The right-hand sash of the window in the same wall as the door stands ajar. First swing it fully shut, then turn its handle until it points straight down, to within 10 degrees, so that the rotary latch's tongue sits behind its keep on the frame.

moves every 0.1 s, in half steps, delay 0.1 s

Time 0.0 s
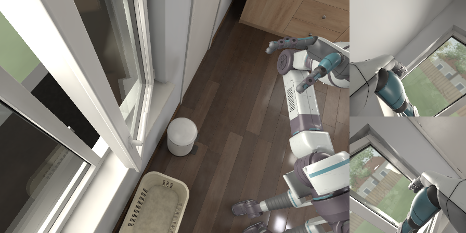C564 R587614342407516468467496594119t521486652i530630654m506630655e650692408 L534633170439515578579507561119t521514652i530370654m506370654e600736107

hold
Rt509505502i500504498m500501500
Rt546532501i502518492m500511498
Rt571569484i504529484m500528494
Rt560598459i506534476m500541485
Rt511603443i506530473m501543476
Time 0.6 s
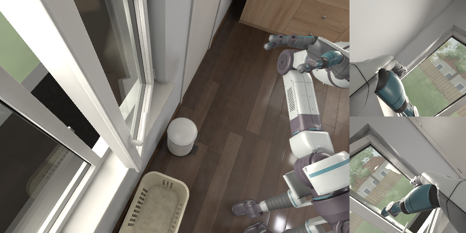C564 R587614342407516468467496594097t585535646i533652643m506652651e650692408 L534633170439515578579507561119t521514652i530370654m506370654e600736107

Rt477574456i504520481m501523484
Rt478534479i501507493m500513488
Rt488509496i500498501m500504496
Rt498500501i498477513m500489508
Rt503497502i497450513m500456520
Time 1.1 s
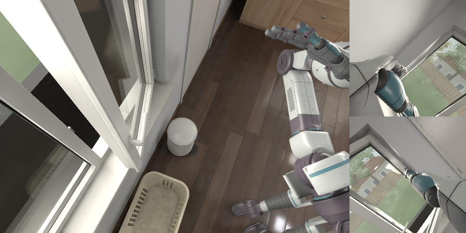C564 R587614342407516468467496594035t578624594i537671627m506687628e650692408 L534633170439515578579507561119t521514652i530370654m506370654e600736107

Rt505495503i497440500m501432512
Rt505495503i498457490m501439496
Rt503496502
Rt502498501i500494496m500488494
hold
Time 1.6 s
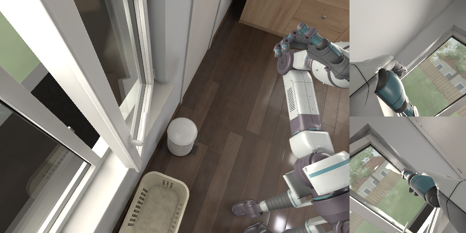C564 R587614342407516468467496594000t583618598i533601631m507607638e650692408 L534633170439515578579507561119t521514652i530370654m506370654e600736107

hold
R490504501489500498500e519500499
R474512501473498495500e553498496
R456522500451496492500e586496492
R443530502433494491500e582498490
R432540502417492491500e533512496
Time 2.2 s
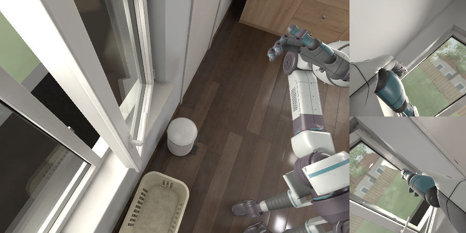C564 R582616341407513464466513593000t584618598i533600630m507606638e659692408 L534633170439515578579507561119t521514652i530370654m506370654e600735107

R421546500407492489500
R415552499402490485500
R416554497402490482500
R423552492403492480500
R429550491404492478500
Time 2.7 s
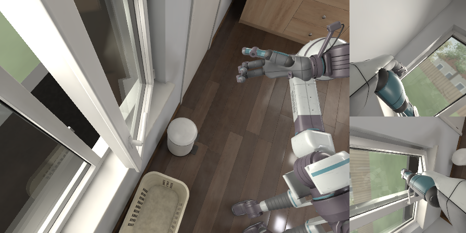C564 R565625341411492455464573558000t584618598i533600630m507606638e659698408 L534633170439515578579507561119t521514652i530370654m506370654e600736107

R429548491404492478500e500540500
R428550493403492476500e501538498
R426548492404492474500e501532498
R430546489405492472500e507526500
R433546488405492472500e506524497 Le499500502
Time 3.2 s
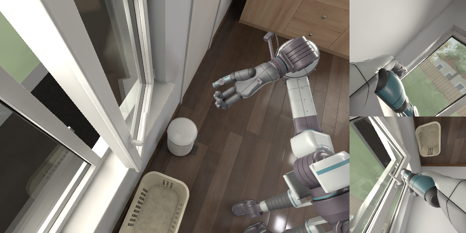C564 R544638338410472466482594471000t584618598i533600630m507606638e659707408 L534633170439515578579507561119t521514652i530370654m506370654e600735107

R434544489406494470500e506520497
R433544488406496470500e504516498
R433544488406500470500e505512499
R433546488405502472500e505508499
R434544489404504474500e501498498
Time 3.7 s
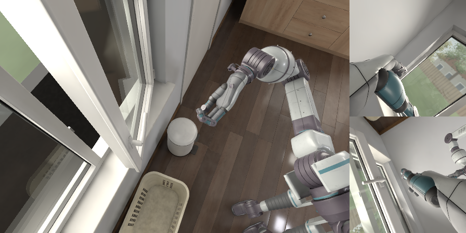C564 R526649336404475486502543410000t584618598i533600630m507606638e660712407 L534633170439515578579507561119t521514652i530370654m506370654e600736107

R434544489403508476500e502484501
R434544489404510478500e498460503
R434546489404510481500
R436548490404512486500
R436552490403514487500e434480505
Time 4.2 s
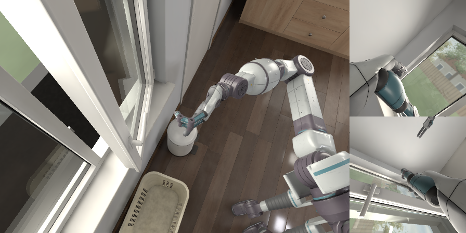C564 R511659334400491504499468405000t584618598i533600630m507606638e660705408 L534633170439515578579507561119t521514652i530370654m506370654e600735107

R436552490401514491500e414496505
R441552491407512492500e403514503
R447550492417510495500e405518500
R458536492432508497500
R469538493446506496500
